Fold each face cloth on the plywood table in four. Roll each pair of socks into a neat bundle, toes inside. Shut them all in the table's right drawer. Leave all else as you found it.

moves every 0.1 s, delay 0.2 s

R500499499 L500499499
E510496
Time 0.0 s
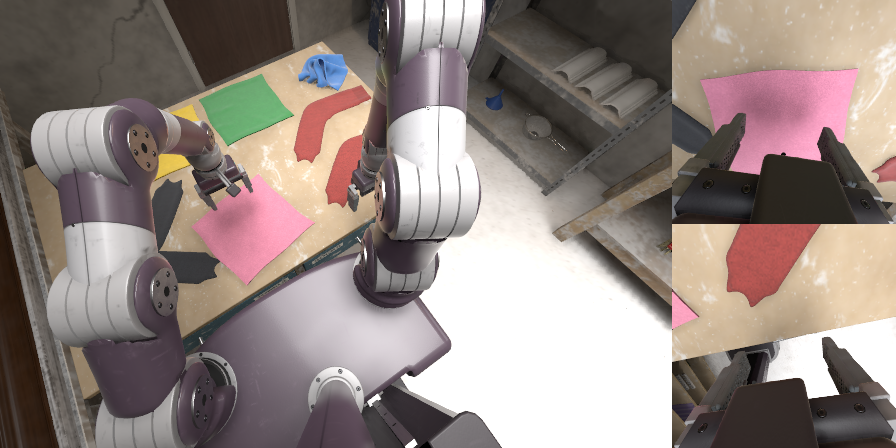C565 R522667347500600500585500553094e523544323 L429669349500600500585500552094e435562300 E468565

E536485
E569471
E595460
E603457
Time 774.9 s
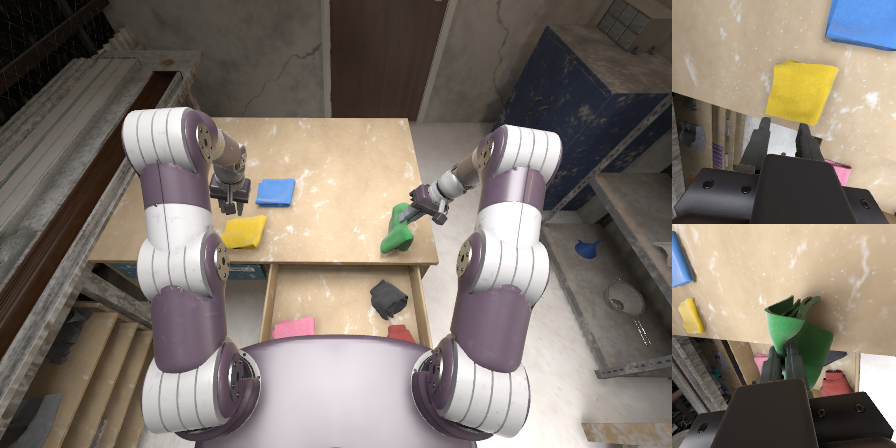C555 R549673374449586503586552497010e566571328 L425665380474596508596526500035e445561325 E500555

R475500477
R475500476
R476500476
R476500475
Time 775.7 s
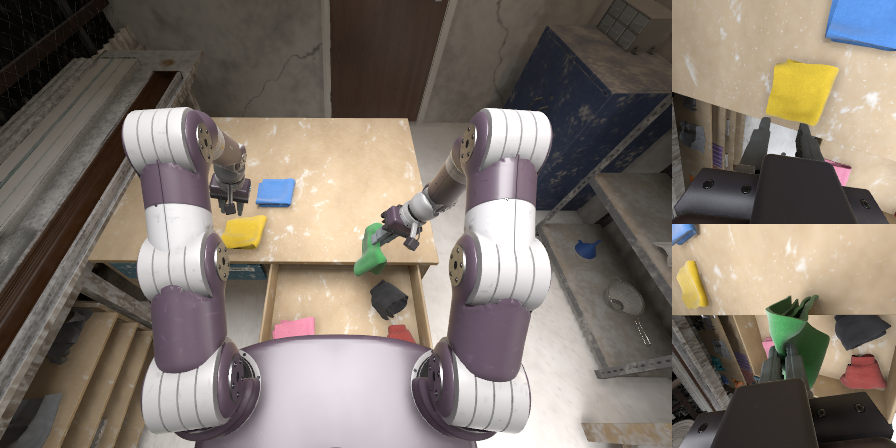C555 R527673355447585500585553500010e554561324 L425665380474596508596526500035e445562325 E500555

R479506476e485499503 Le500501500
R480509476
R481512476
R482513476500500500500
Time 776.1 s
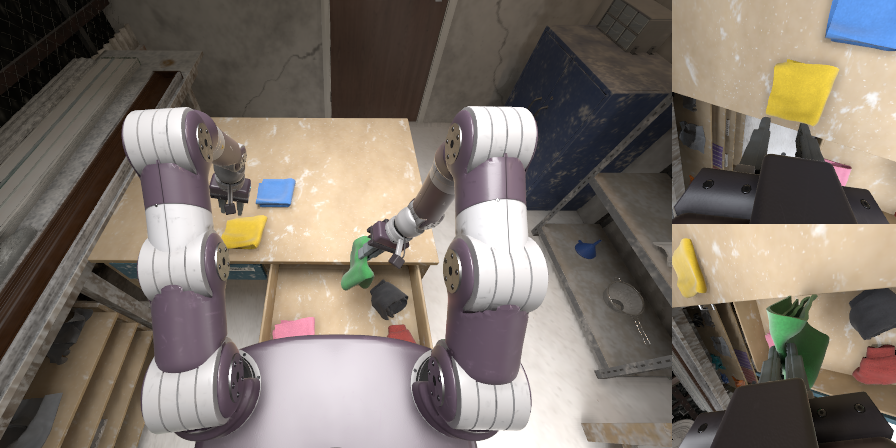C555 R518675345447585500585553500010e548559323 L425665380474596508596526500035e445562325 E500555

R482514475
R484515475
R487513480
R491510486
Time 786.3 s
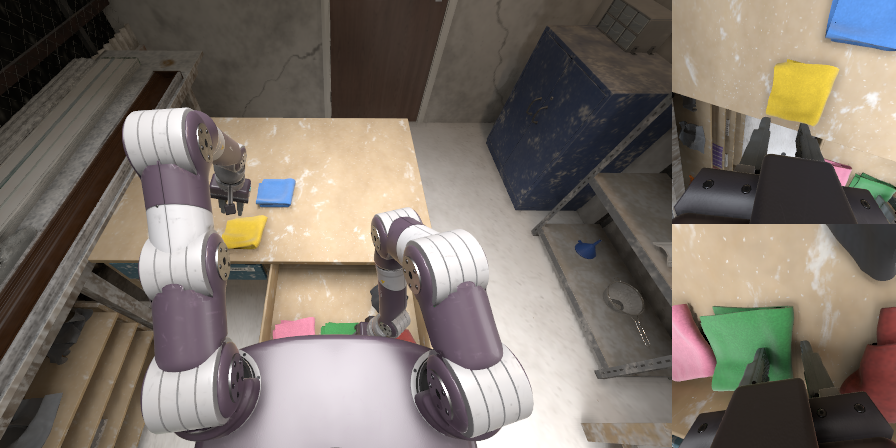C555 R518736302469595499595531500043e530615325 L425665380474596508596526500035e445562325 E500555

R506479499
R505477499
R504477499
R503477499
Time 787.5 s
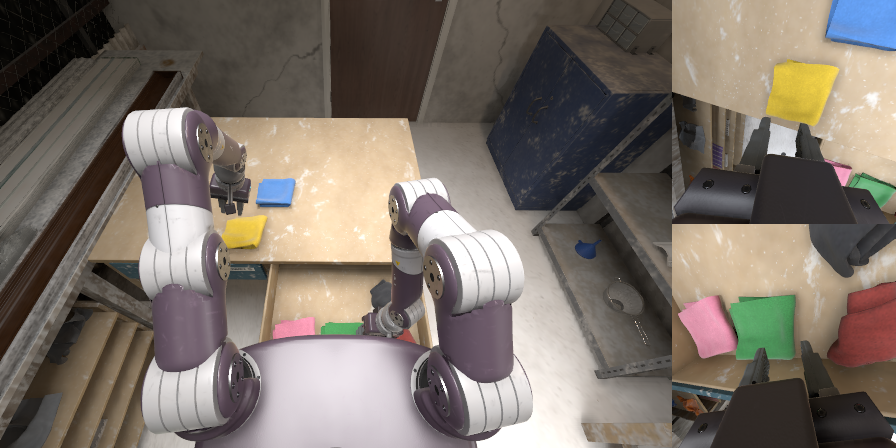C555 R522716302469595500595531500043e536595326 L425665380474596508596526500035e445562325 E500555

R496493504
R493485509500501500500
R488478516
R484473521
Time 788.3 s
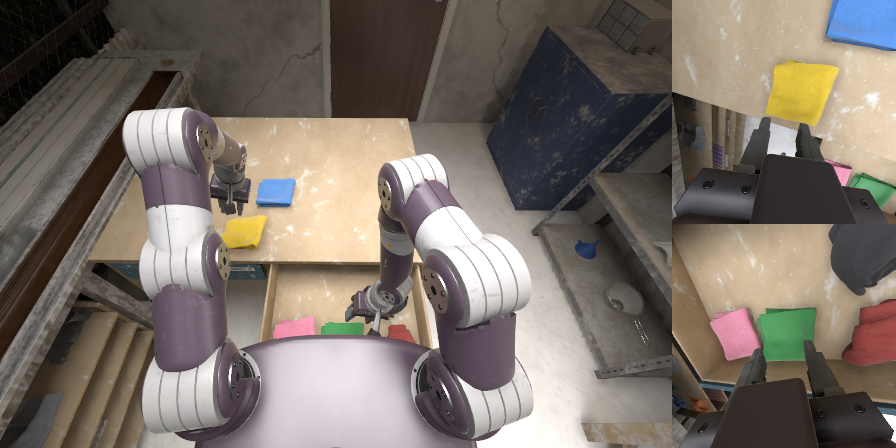C555 R514702314470595500595530498050e529580323 L425665380474596508596526500035e445562325 E500555

R480481528500502497500
R480481529500502497500
R479482530500503498500
R478484531500503498500
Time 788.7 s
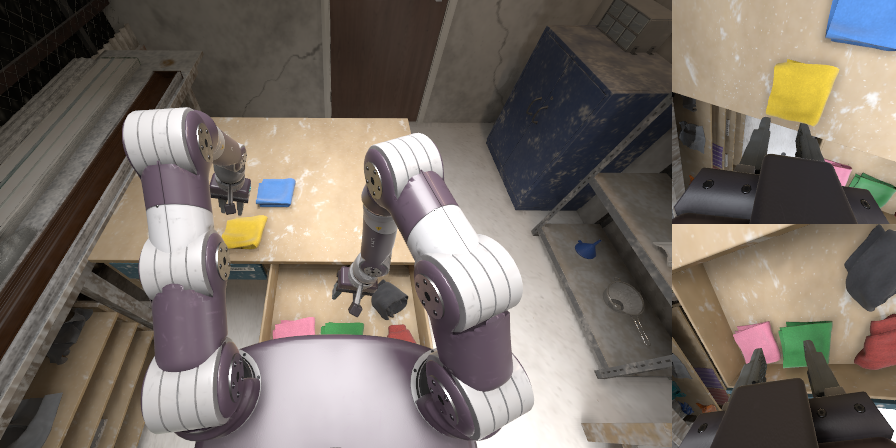C555 R505693326474596501596526495050e523569320 L425665380474596508596526500035e445562325 E500555

R479486531500503498500
R480488530501502498500
R482490526501502498500
R486492521500502498500
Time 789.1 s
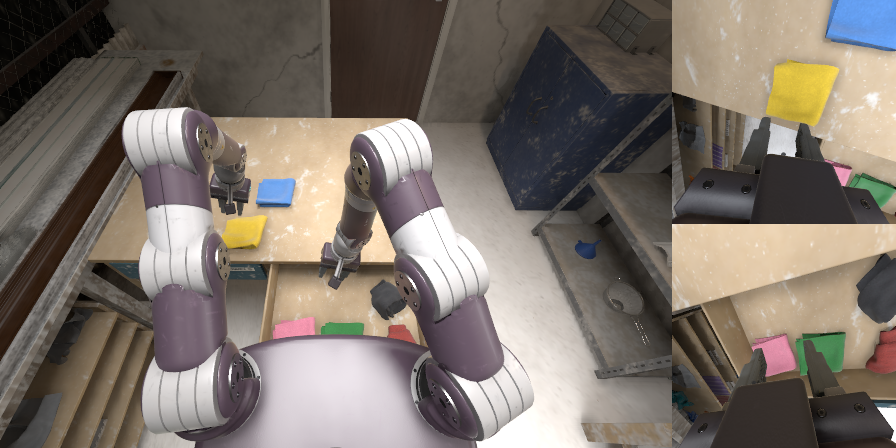C555 R496687339477597501597523492050e518564320 L425665380474596508596526500035e446562325 E500555

R492494513
R497497505
hold
hold
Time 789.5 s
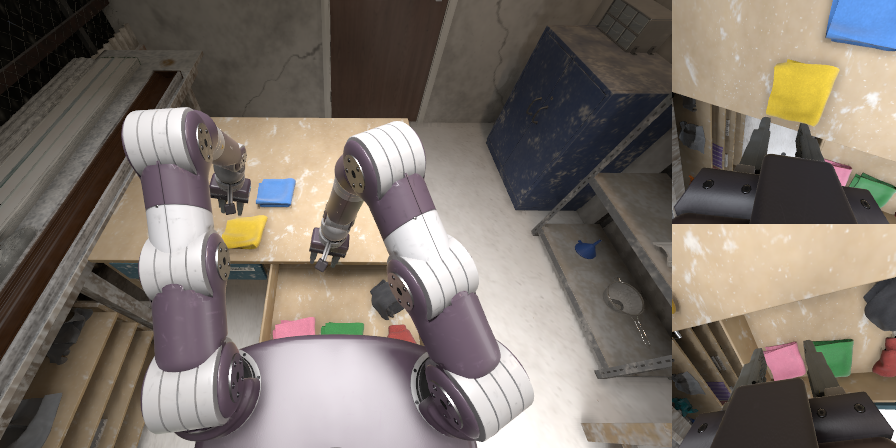C555 R490684347480598501597520490050e516564320 L425665380474596508596526500035e446562325 E500555

hold
B502503500
B507511500
B514522500
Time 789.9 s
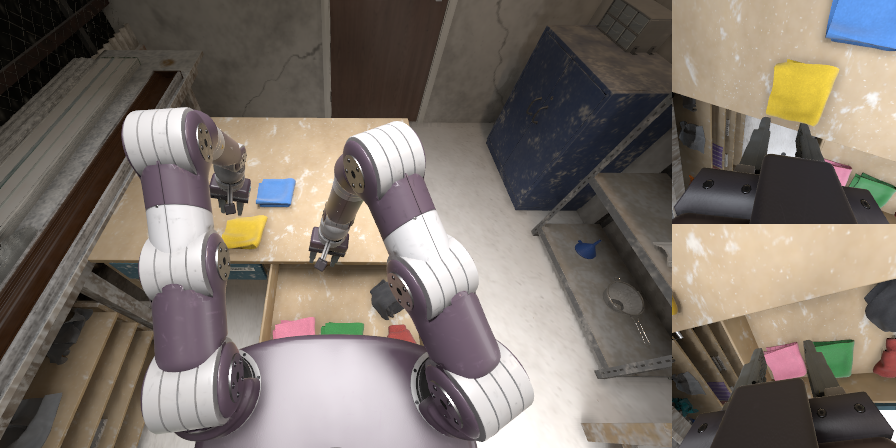C555 R490684348480598502597521490050e516564320 L425665380474596508596526500035e445562325 E500555

B521532500
B526540500
B531547500
B533551500
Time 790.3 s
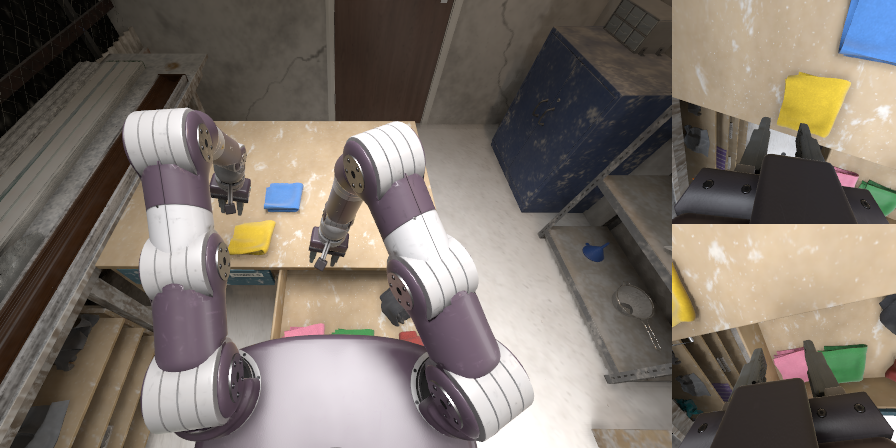C555 R489684348479598502597521490050e517565319 L424665380473596508596527500035e446562325 E500555

B534553500
B534552500
B531548500
B527542500
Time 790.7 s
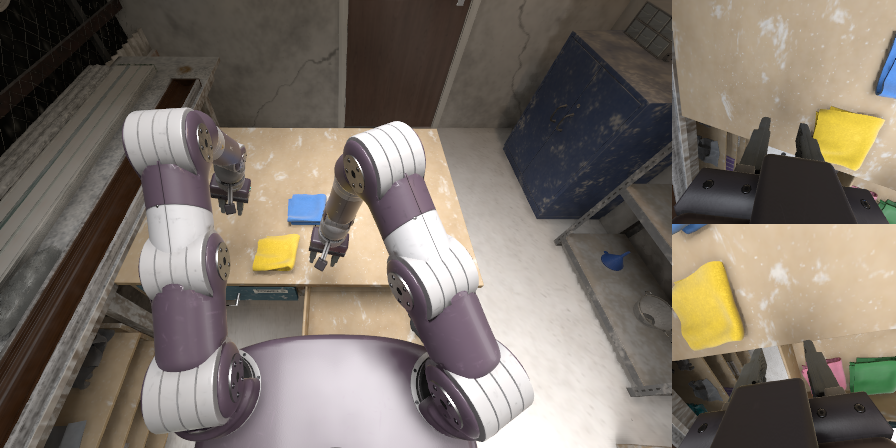C555 R490684348480598502597521490050e519564318 L425665380474596508596526500035e448562323 E500555

B522534500
B516525500
B509514500
hold
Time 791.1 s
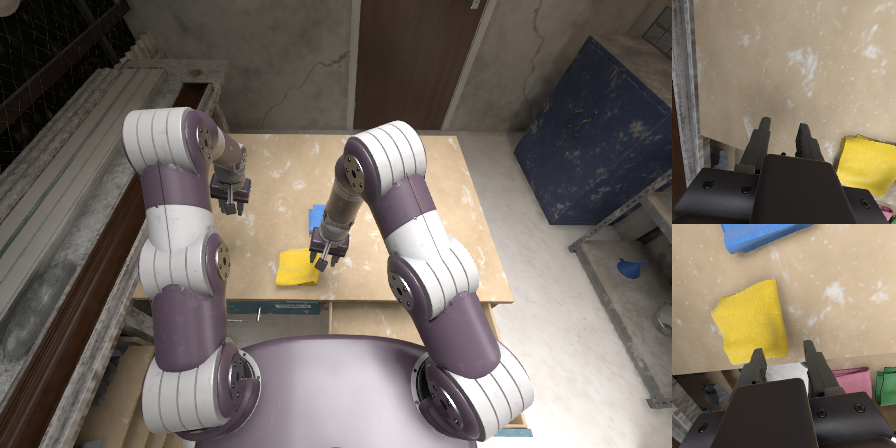C555 R491684347480598502597520490050e519564318 L426665379474596508597526500035e448561323 E500555

hold
hold
hold
hold
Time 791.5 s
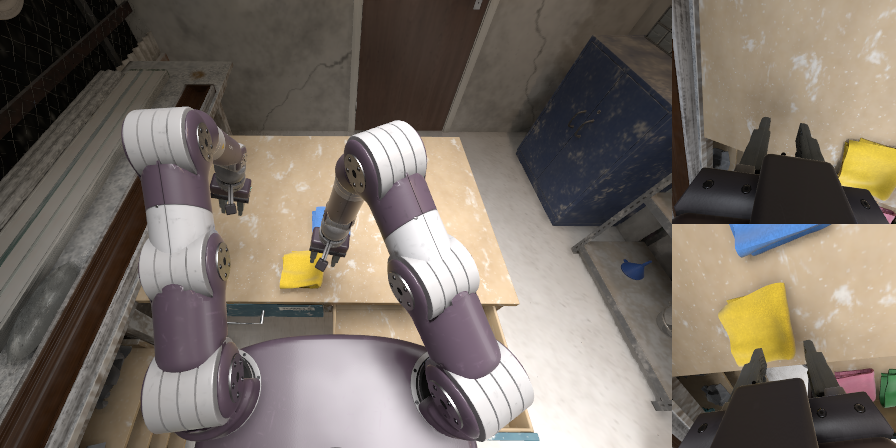C555 R490684347479598502597521490050e516564320 L425665380474596508596526500035e445561325 E500555

hold
hold
hold
R501504499500500499500
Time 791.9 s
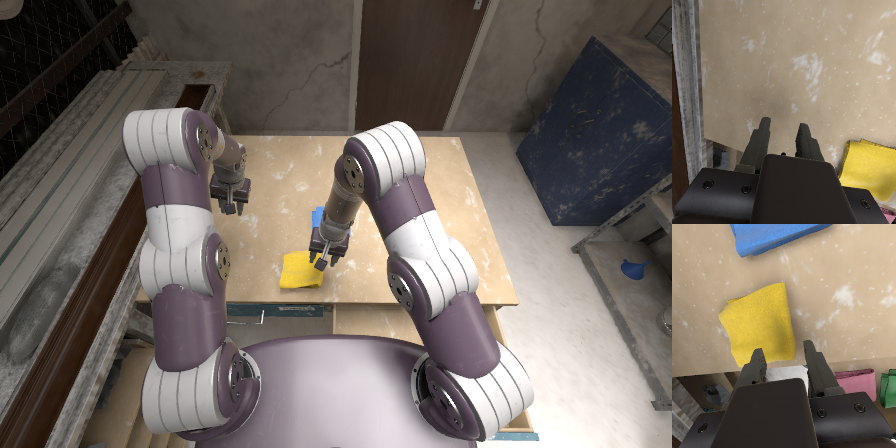C555 R490684347480598502597520490050e516564319 L425665380474596508597526500035e446562325 E500555

R499510501
R498515502500500498500
R499519502500500496500
R499521501500499496500
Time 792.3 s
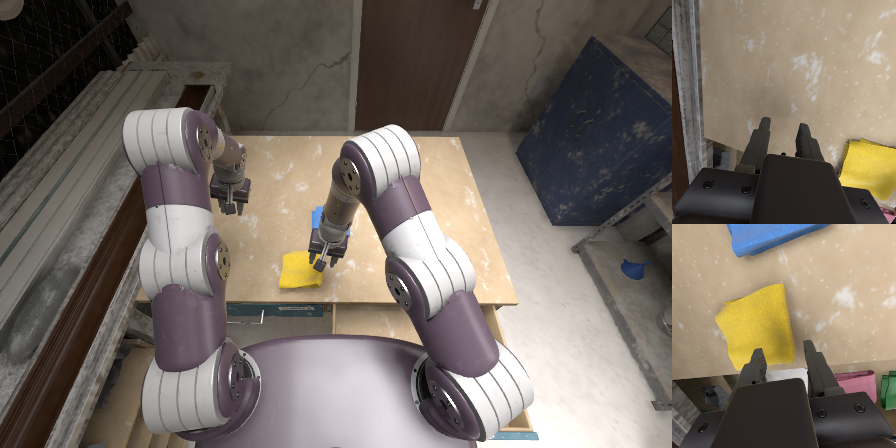C555 R490687348481598502598519490050e515566321 L425665380474596508596526500035e445562325 E500555

R499521500500500497500
R499521500500500497500
R499521500
R499517499
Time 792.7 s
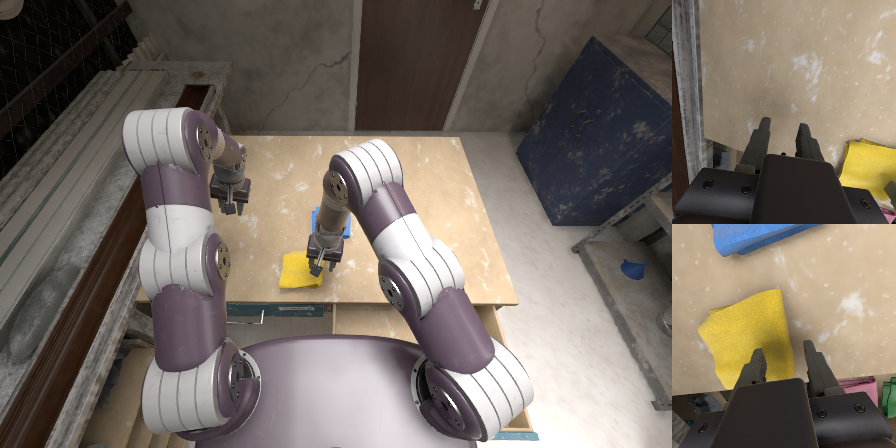C555 R489697349487599501599513490050e511574323 L425665380474596508596526500035e446562325 E500555

R500511499
R501505499
hold
hold
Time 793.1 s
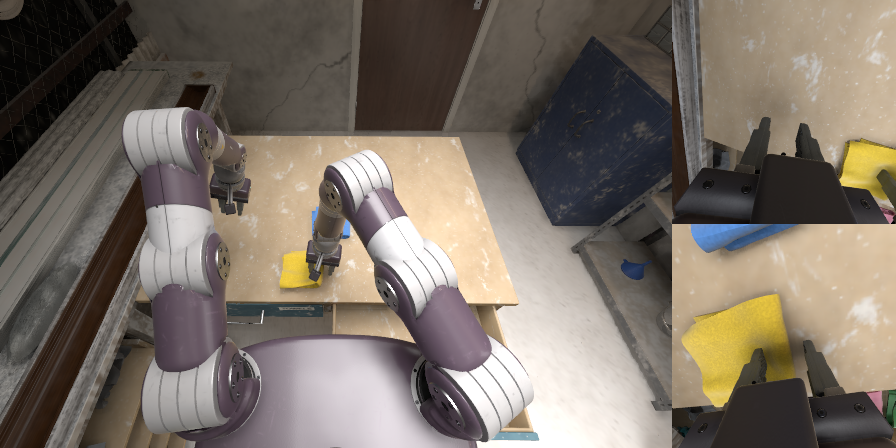C555 R488703349488599501599512490049e509581325 L425665380474596508596526500035e446562325 E500555

hold
R498501499500500502487
R495501499501500503500
R497501499
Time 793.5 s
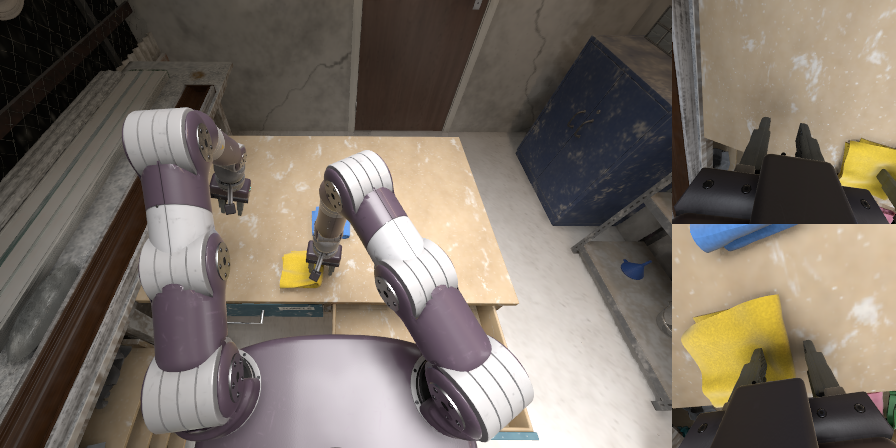C555 R488704349487599501599513490049e509581325 L425665380474596508596526500035e445562325 E500555

R500501499500500501500
hold
R501501498
hold
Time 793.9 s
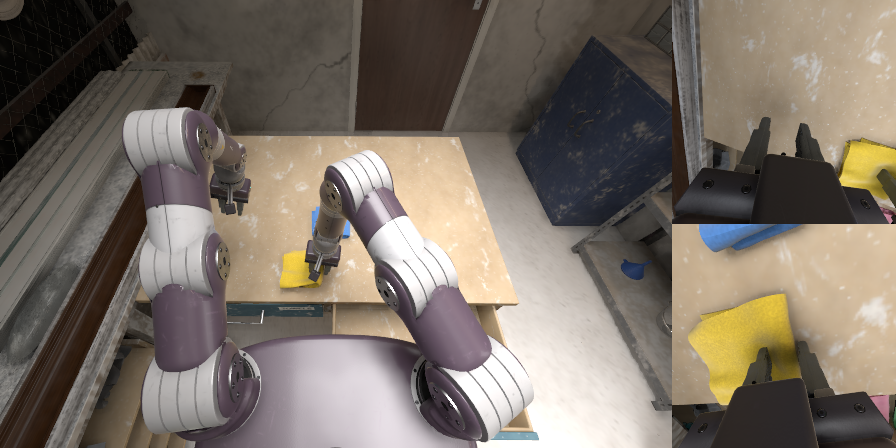C555 R487704349484599502598516490036e509582326 L425665380474596508596526500035e445562325 E500555

hold
R498501498500500503488
R495501499500500506500
R497501499
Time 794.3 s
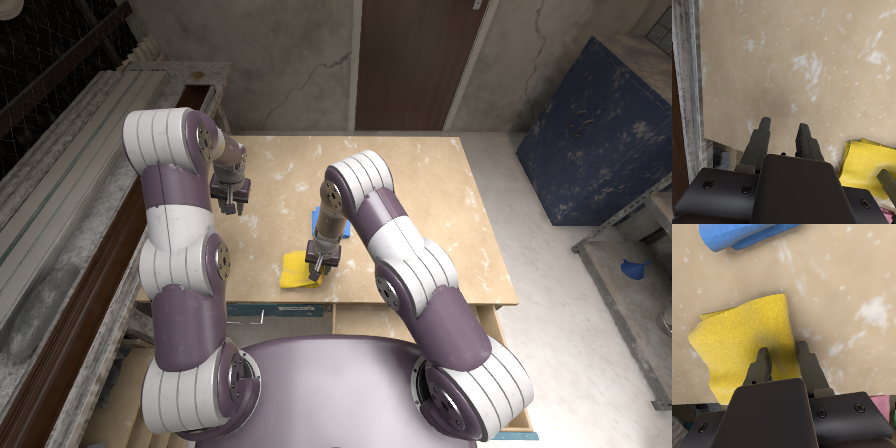C555 R487703349483599502598517490036e509581326 L425665380474596508596526500035e445562325 E500555

R500501499500500502497
hold
hold
hold
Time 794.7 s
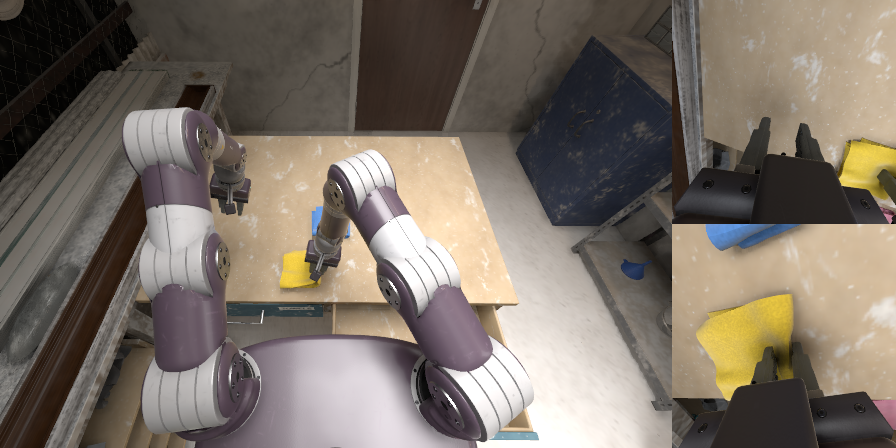C555 R485703350478597502597523490023e510582326 L425665380474596508596526500035e445562325 E500555

hold
R498500498501500504490
R495499499501500509490
R497500499501500507492
R499500499500500503493
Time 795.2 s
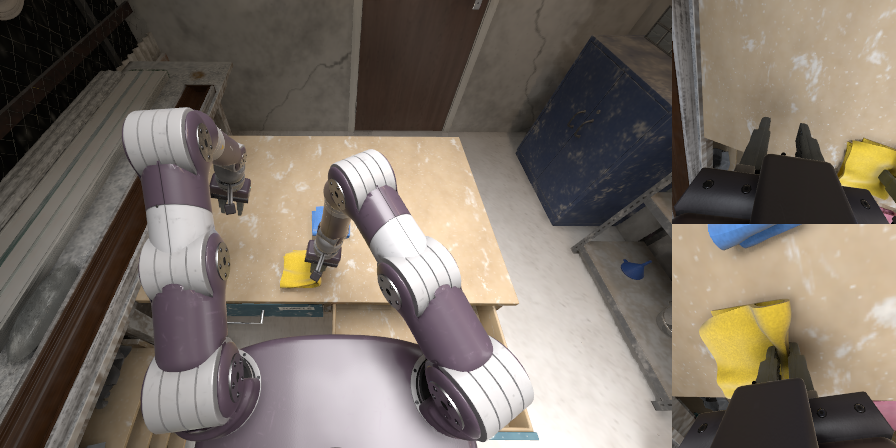C555 R485703349475597502596525491015e511582326 L425665380474596508596526500035e446562325 E500555

R500500499500500501494
R500501499500500500494
R500501499500500500495
hold
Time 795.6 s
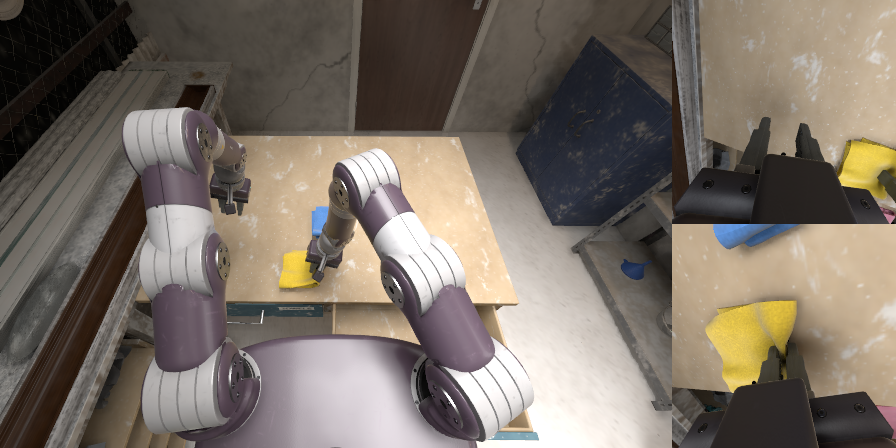C555 R484703350469595503595531491010e512582327 L425665380474596508596526500035e445562325 E500555

hold
R500494499500500502500
R499487499501500505500
R498479498501500508500
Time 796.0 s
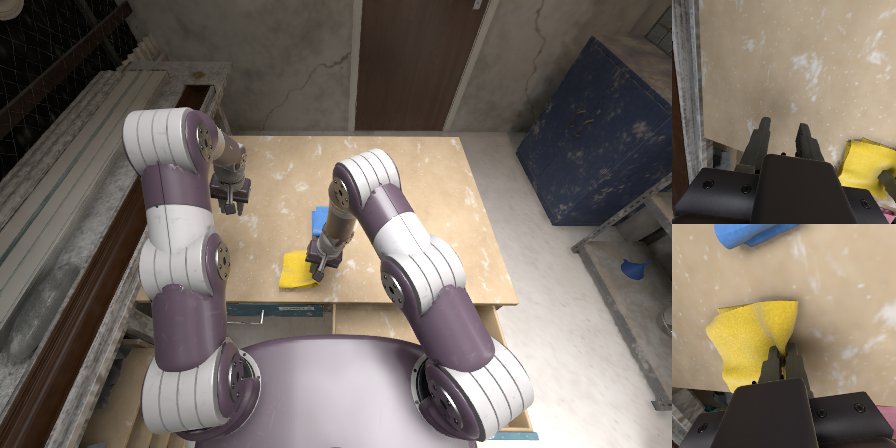C555 R484703350469595503595531491010e512582327 L425665380474596508596526500035e445562325 E500555

R496471499501500510500
R495468499500500509500
R494468498500500508500
R495469496500500507500
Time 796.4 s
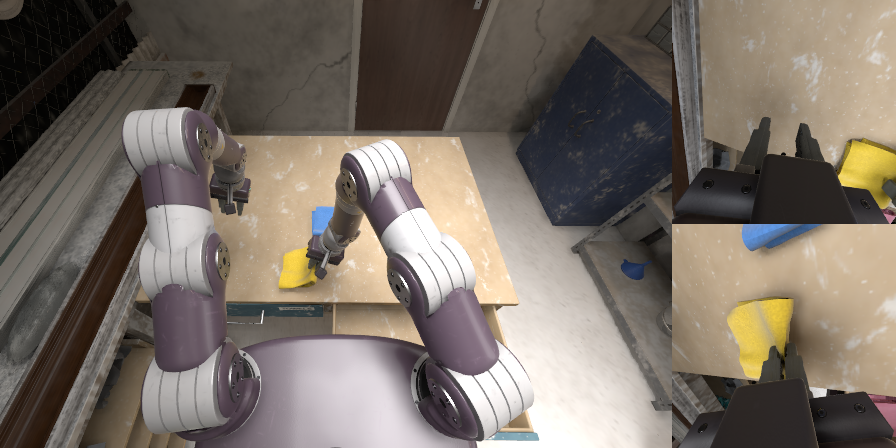C555 R482694349460591504591540491009e516575326 L425665380474596508596526500035e446562325 E500555

R497470494500500506500
R503474489500498504500
R508478485500495503500
R511485484500495502500
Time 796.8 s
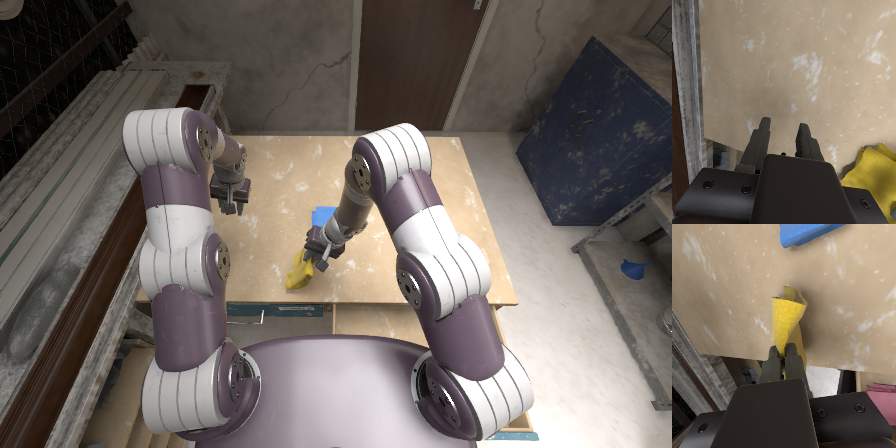C555 R480681348451587505587549491009e519566321 L425665380474596508596526500035e446562325 E500555

R511491486500497501500
R507496491
hold
hold
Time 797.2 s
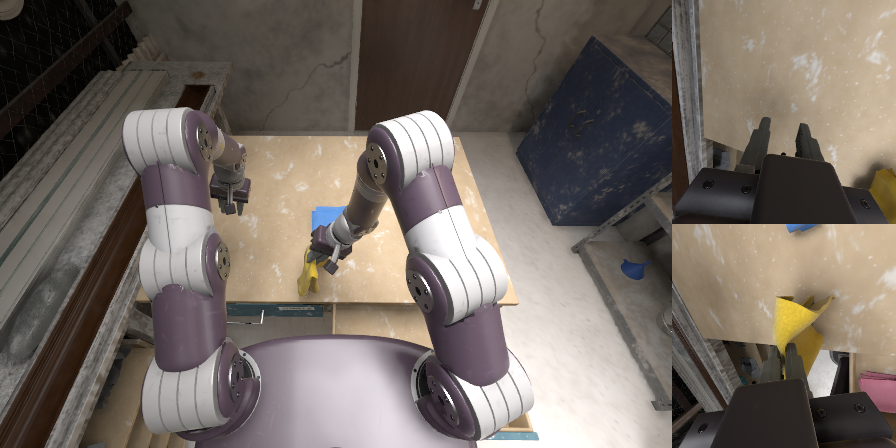C555 R484674343449586503586551496009e523559318 L425665380474596508596526500035e445562325 E500555

R500499499500499501500
hold
hold
hold
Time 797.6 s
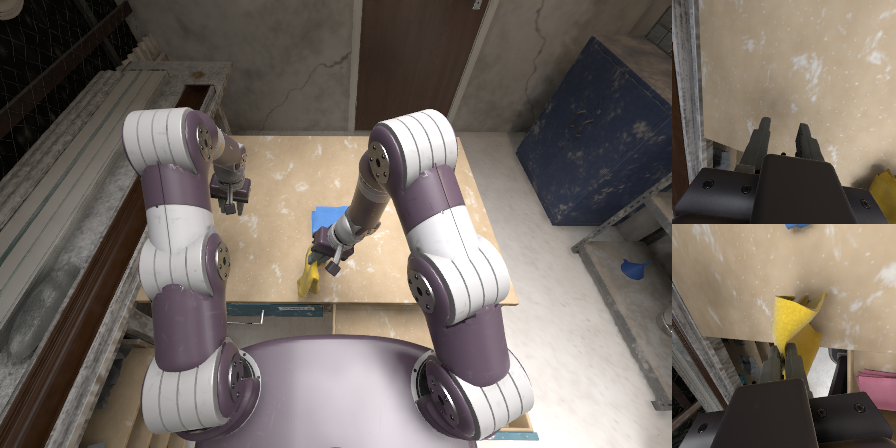C555 R484674342449586502586552497009e524559318 L425665380474596508596526500035e446562325 E500555

hold
hold
hold
B493500500
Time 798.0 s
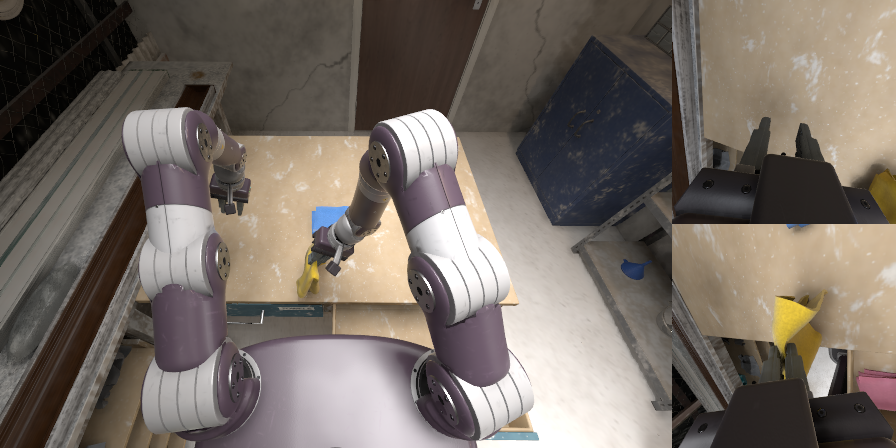C555 R484674342448586502586552497009e524559318 L425665380474596508596526500035e445562325 E500555

B479500500
B467501499
B465501499
B473500499
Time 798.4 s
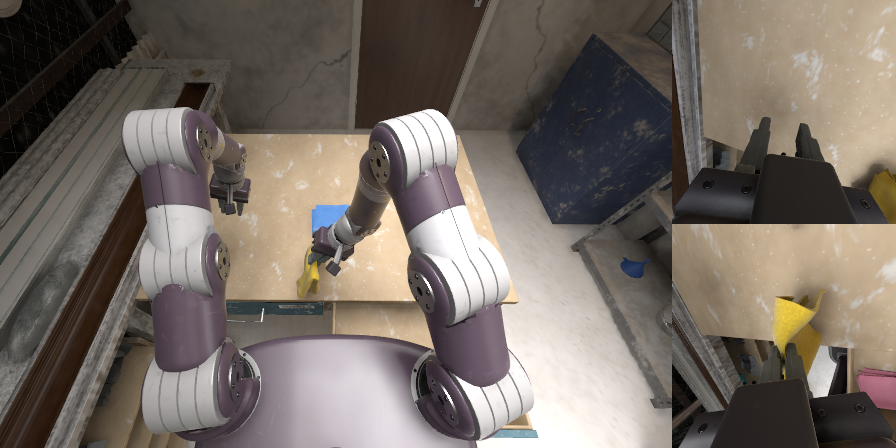C555 R484674340448586501586552496009e524559315 L425666378474596507596526500035e445561322 E500555

B487500500
hold
hold
hold
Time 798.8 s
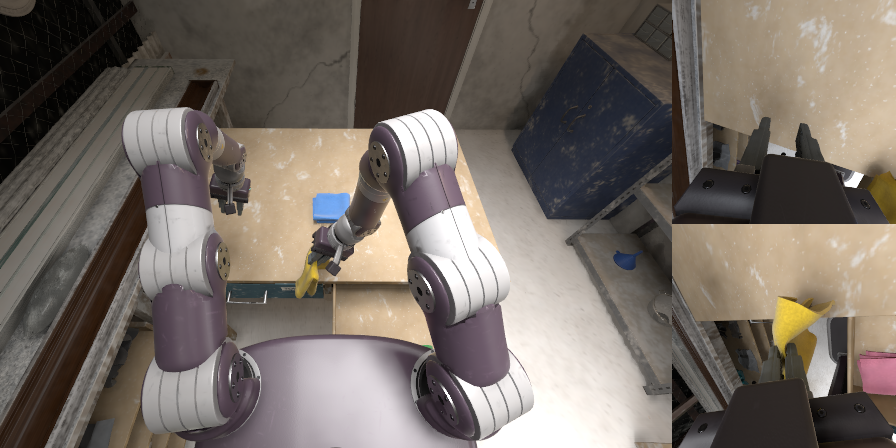C554 R484673344448586503586552497009e524559322 L425664382474596509596526500035e445562329 E500555

hold
hold
hold
hold
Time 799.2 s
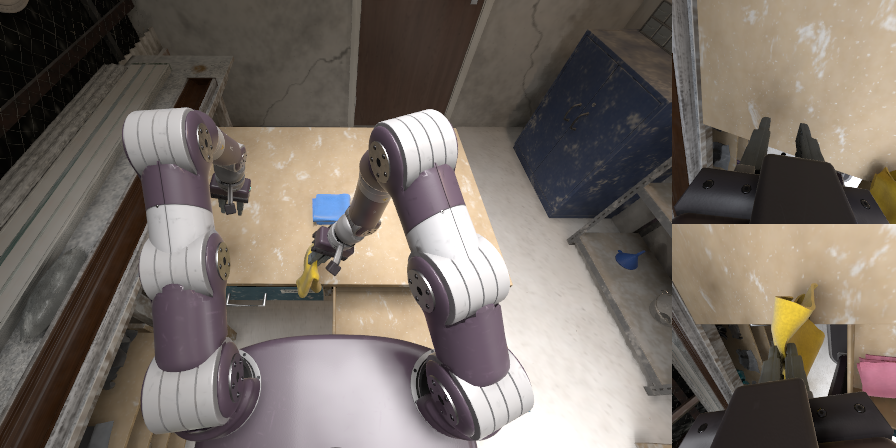C555 R484674341448586502586552497009e524559317 L425665379474596508596526500035e446561324 E500555

hold
hold
hold
hold
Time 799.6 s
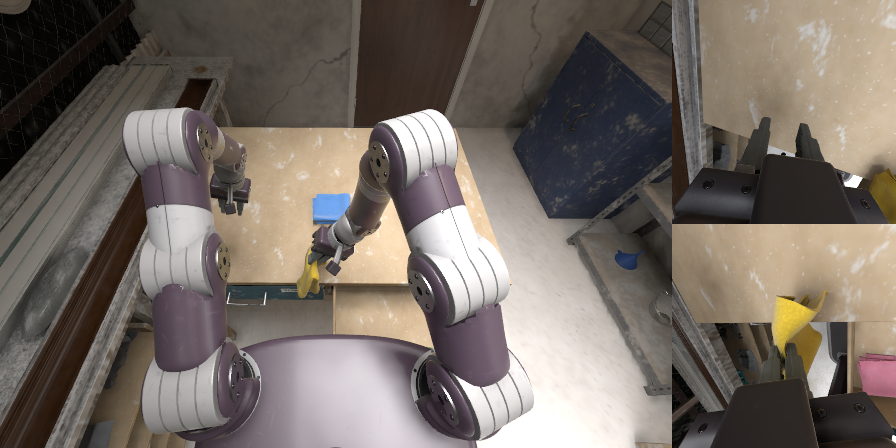C555 R484674342448586502586552497009e524559318 L425665380474596508596526500035e445562325 E500555

hold
hold
hold
hold
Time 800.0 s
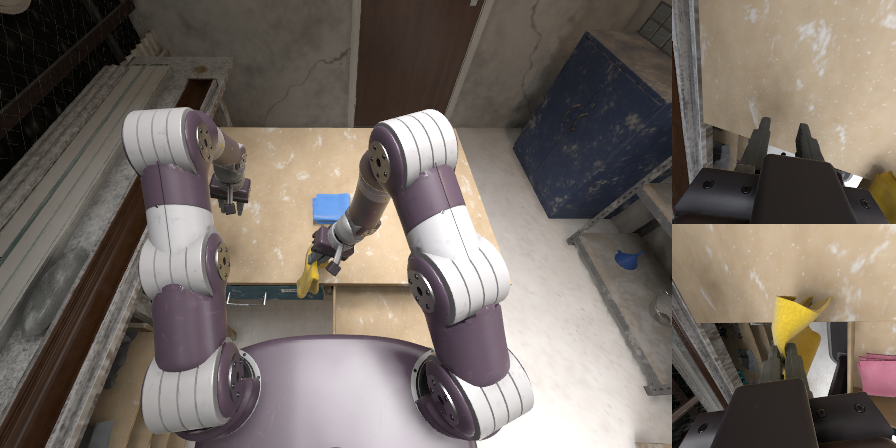C555 R484674342448586502586552497009e524559318 L425665380474596508596526500035e445562325 E500555

hold
hold
hold
hold
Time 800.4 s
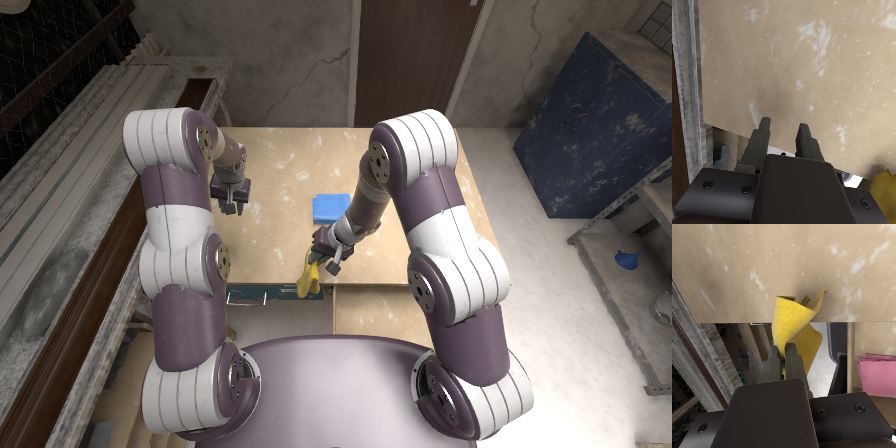C555 R484674342448586502586552497009e524559318 L425665380474596508596526500035e445562325 E500555

hold
hold
hold
hold
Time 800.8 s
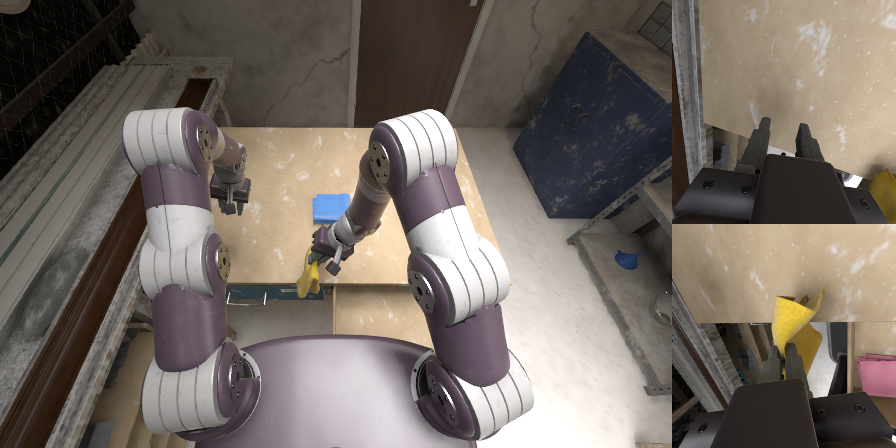C555 R484674342448586502586552497009e524559318 L425665380474596508596526500035e445562325 E500555

hold
hold
hold
hold
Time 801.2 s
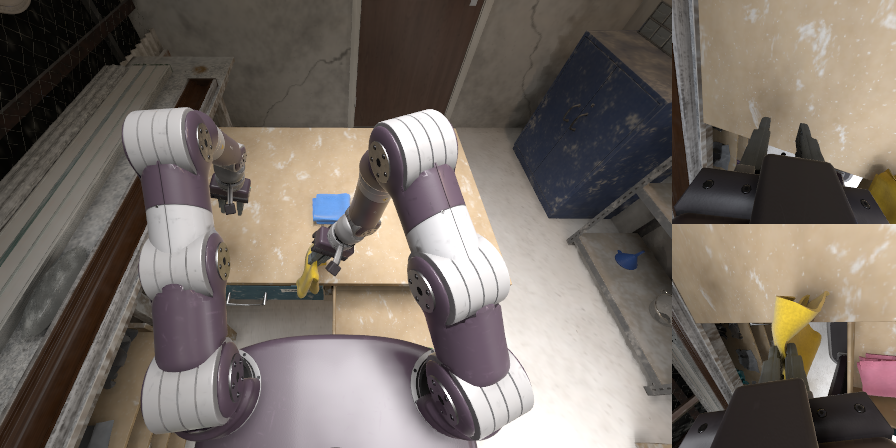C555 R484674342448586502586552497009e524559318 L425665380474596508596526500035e445562325 E500555

hold
hold
hold
hold
hold
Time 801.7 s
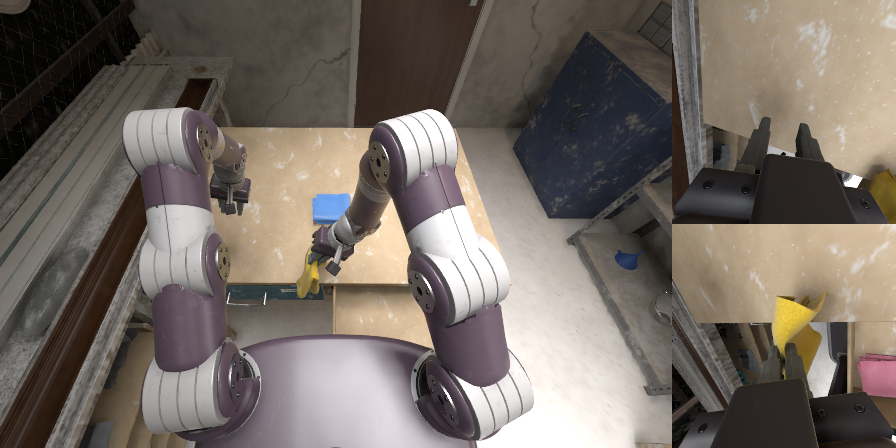C555 R484674342448586502586552497009e524559318 L425665380474596508596526500035e445562325 E500555

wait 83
R506499495
R511499491
R517500487500499500500
R521500484500498500500
R524500483500498500500
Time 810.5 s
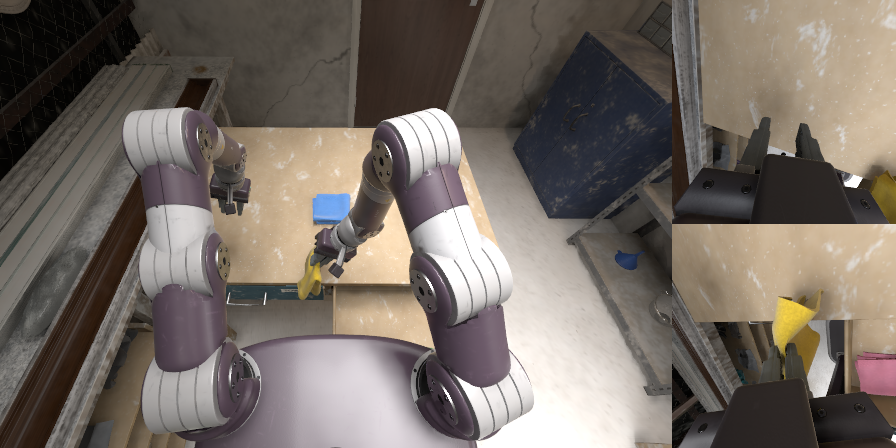C555 R487674340448586502585552497009e525558318 L425665380474596508596526500035e446562325 E500555

R524500483500498500500
R523501483
R523501484500498500500
R524501484
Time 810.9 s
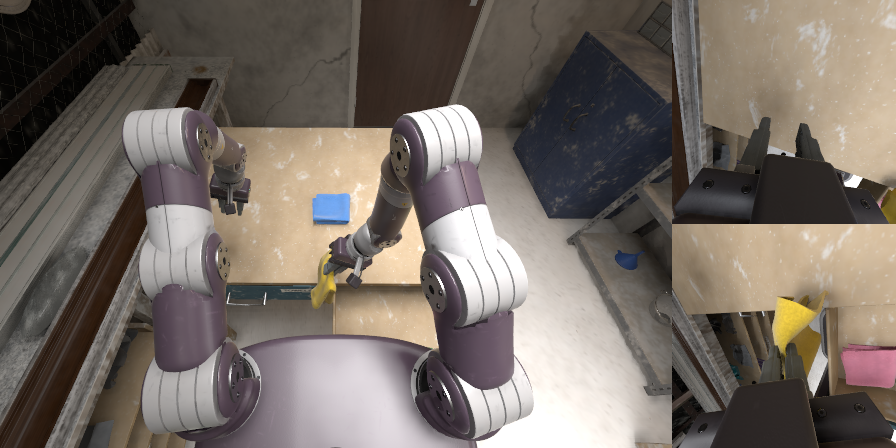C555 R496674334448586501586552499009e531557318 L425665380474596508596526500035e445562325 E500555

R526503483
R527505483
R525506484
R519508487
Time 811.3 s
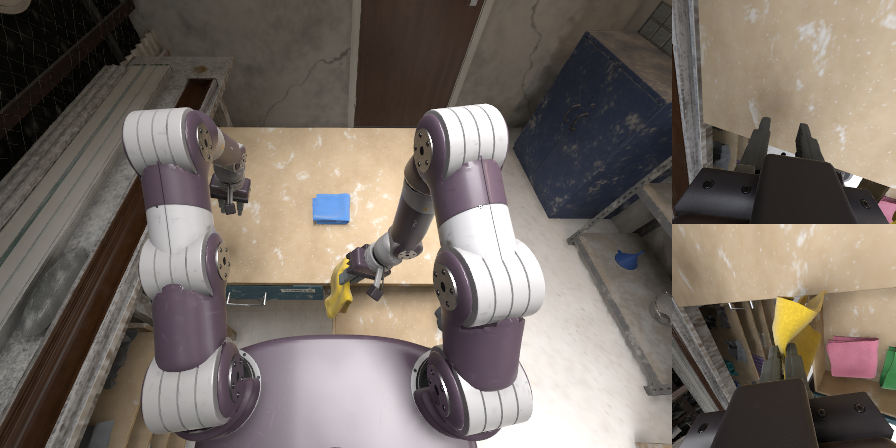C555 R507675327448585500585552500009e538556318 L425665380474596508596526500035e445562325 E500555

R512512490
R507519493500500501500
R504525495
R502528497500500501500
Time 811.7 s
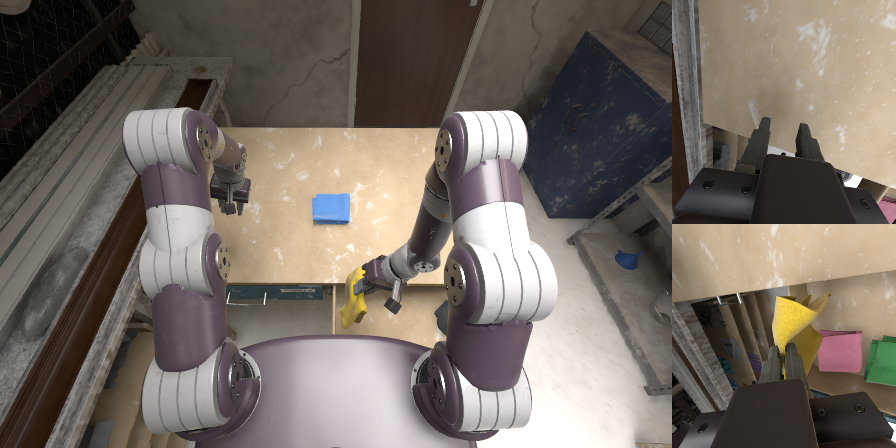C555 R515679322448586500586552500009e545560321 L425665380474596508596526500035e445562325 E500555

R501529498
R500529499e499532516
R498528500e497530515
R496526500
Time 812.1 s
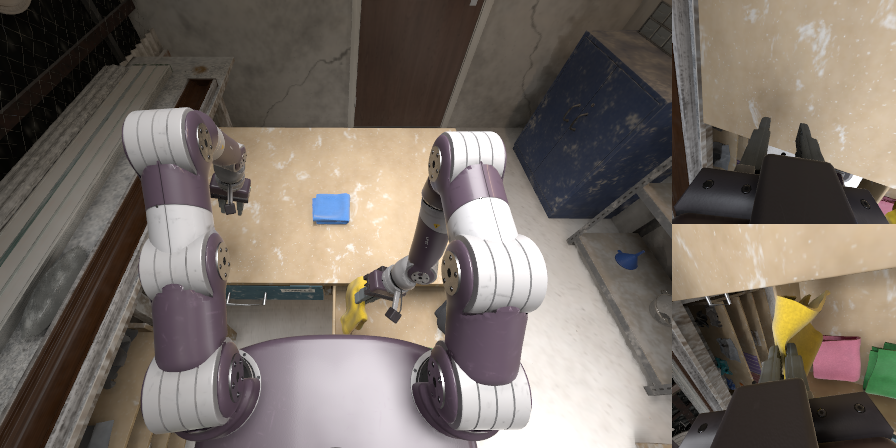C555 R516692320447585499585553500009e547573327 L425665380474596508596526500035e445562325 E500555

R493523501
R487519501
R481515501
R477510501
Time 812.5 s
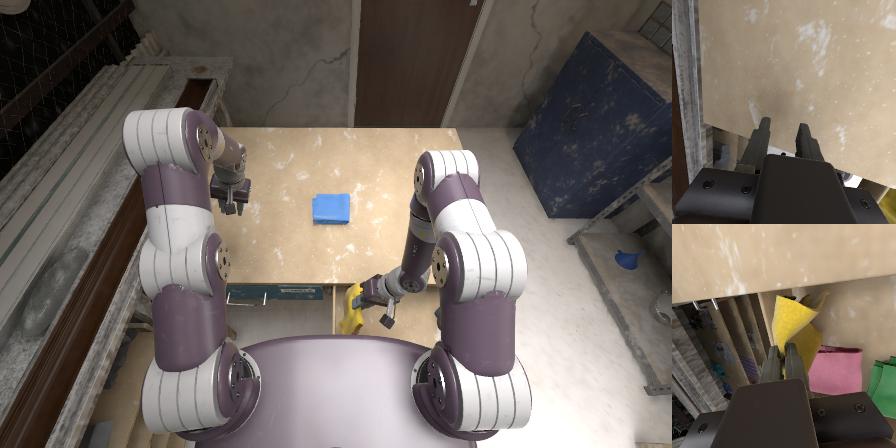C555 R514704320447585500585553500009e545586332 L425665380474596508596526500035e445562325 E500555

R479506500
R495507499
R511509499
R519507499
